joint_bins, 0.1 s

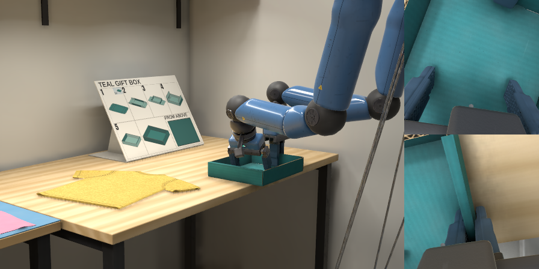R joints -6 3 97 -1 -100 13, 451 -177 18, 1 -1 -100, -11 -99 1, 14. L joints -22 9 85 26 -82 -65, 469 -43 20, 4 -47 -88, -100 -7 0, 93. Torso joints 700. Base. Camera -302 1498 414, 52 -84 -17, -85 -53 0

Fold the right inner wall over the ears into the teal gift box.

125 130 125 123 127 128 21 128 128 128 128 128 128 255 128 128 128 128
